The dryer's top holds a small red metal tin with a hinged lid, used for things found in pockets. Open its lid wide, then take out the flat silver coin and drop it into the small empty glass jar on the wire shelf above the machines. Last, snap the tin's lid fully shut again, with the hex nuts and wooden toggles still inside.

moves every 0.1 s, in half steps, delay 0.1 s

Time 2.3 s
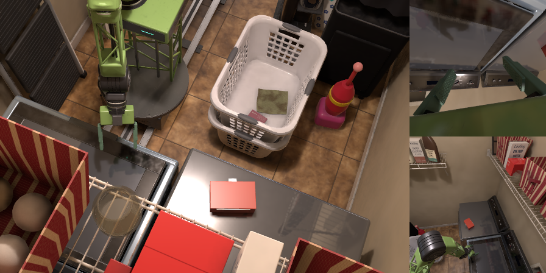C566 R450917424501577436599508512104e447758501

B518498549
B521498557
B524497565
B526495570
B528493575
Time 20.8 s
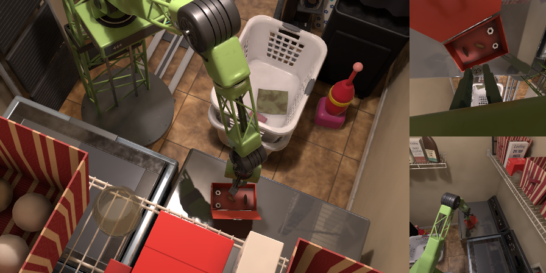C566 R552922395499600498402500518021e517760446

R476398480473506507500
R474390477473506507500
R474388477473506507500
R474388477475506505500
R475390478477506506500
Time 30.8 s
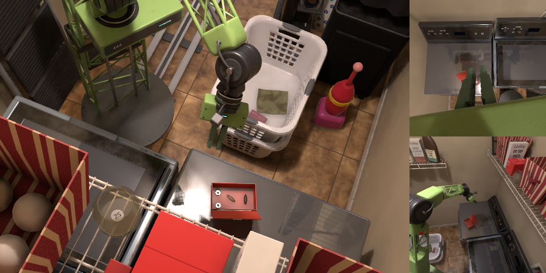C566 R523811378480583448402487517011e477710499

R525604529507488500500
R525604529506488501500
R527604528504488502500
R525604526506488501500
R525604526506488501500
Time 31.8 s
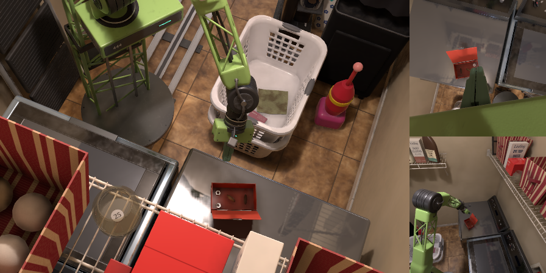C566 R537870392488587451402483493000e499725480

R523606516504486502500
R521606517504488502500
R520604515504488502500
R519600514502488503500
R515578511501490502500
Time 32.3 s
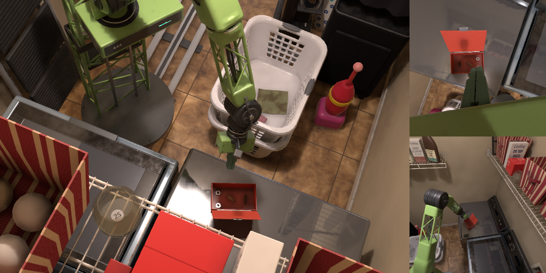C566 R542898396492588453404481481000e513740467

R513554508501494502500
R506530505
R504518502500498500500
hold
hold
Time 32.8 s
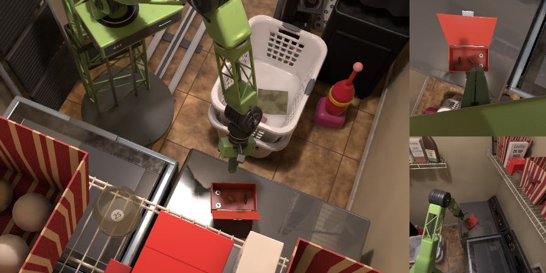C566 R544907397493588453405480478000e518746463

hold
hold
R502504472504500499500
R506508442509500499500
R508512424511502498500
R510510423511502498500
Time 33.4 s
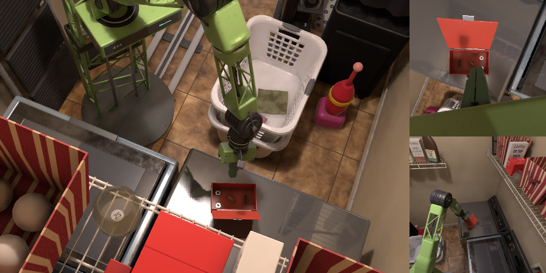C566 R545908389493590457404481477000e516749457

R510508423509502499500
R512510419509502499500
R510510420511500498500
R511510414511500498500
R512512404512502496500
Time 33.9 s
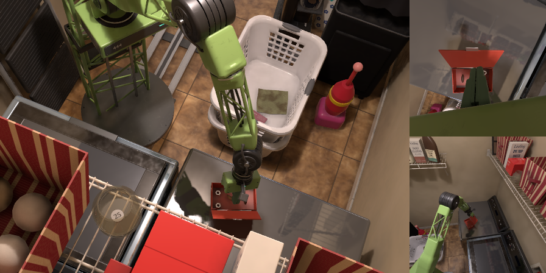C566 R547910368494594466404485477000e513759445

R511522414511502498500
R507534437509500499500
R504542468
R503554486
R500560500
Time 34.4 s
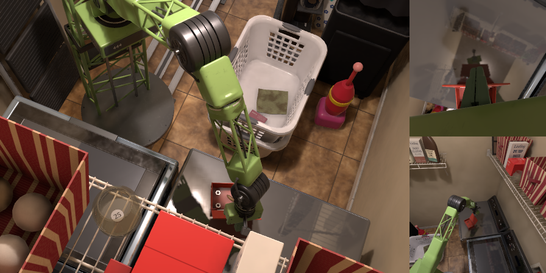C566 R550919351495596473403488477000e514772433

R501558504
R499530523496502501500
R500484546493502500500
R499458566489500502500
R499464569487500502500
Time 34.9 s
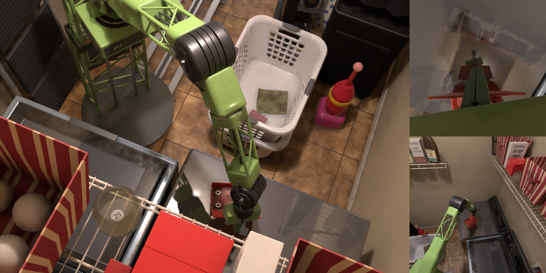C566 R550926356494595471403487478000e516773434

R501480565487502502500
R500488556489502502500
R500494549491500504500
R500504542492500503500
R499506544491502501500
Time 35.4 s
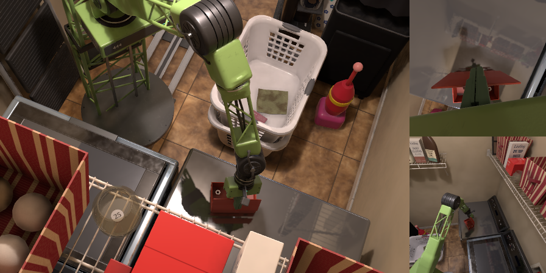C566 R550921373492591460404482480000e521763446

R499512554491502501500
R499524562492502503500
R500534560
R499540552502502499500
R500548542
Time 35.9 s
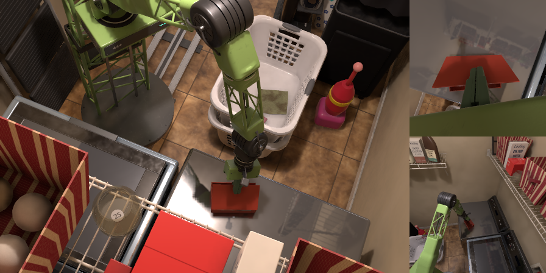C566 R550926388490588454404480482000e528764451

R500550532503502501500
R499548523503502501500
R499538513
R498532508502500499500
R501528504
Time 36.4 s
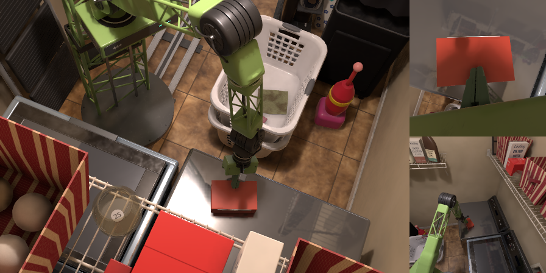C566 R549938394490589456403481483000e533772448

R501524502
R501522502
R501518502
R499504498500500500510
R499502498500500500505
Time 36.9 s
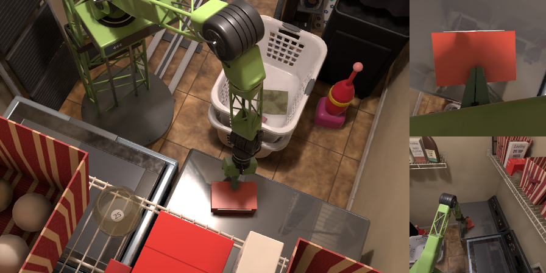C566 R550941395490590457403482483000e534774447

hold
hold
hold
R502480499
R503456501500500500532
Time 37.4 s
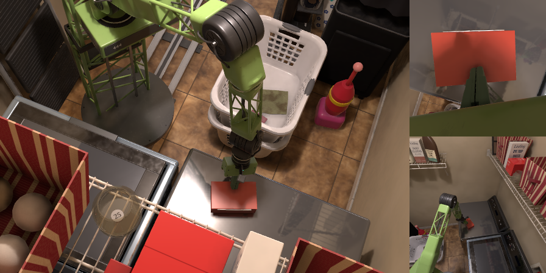C566 R550941395490590457403482483000e534773448

R506436508
R514430517500500500540
R521430524501500502540
R523434530501500502540
R519450524500500500540
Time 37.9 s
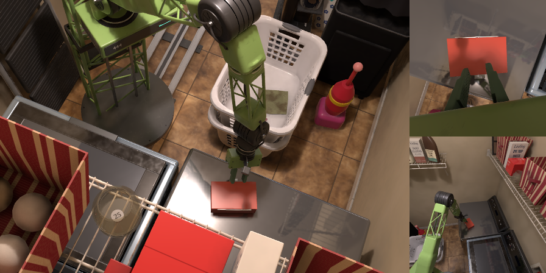C566 R553926398490590457403481483039e531761456

R513468515500500500540
R507484507501500502535
R503490505
hold
R500498500
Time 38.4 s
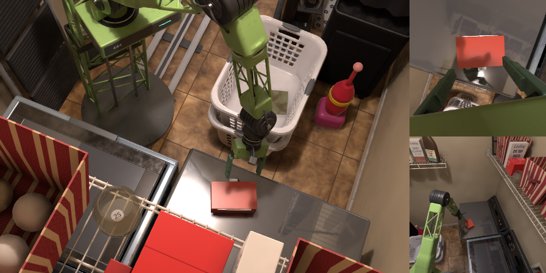C566 R556917402490590457403481483103e530755463

hold
hold
hold
hold
hold
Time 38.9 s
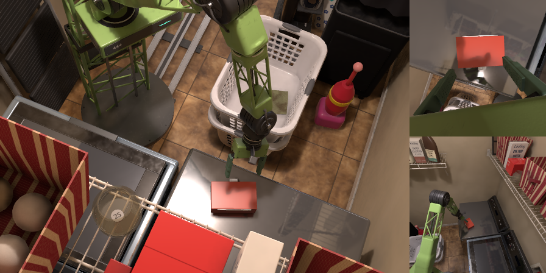C566 R556917402490590457403481483103e530755463

hold
hold
hold
hold
hold
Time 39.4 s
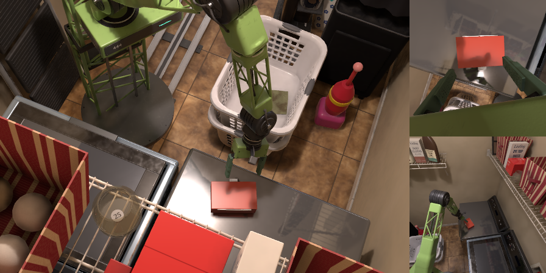C566 R556917402490590457403481483103e530755463

done
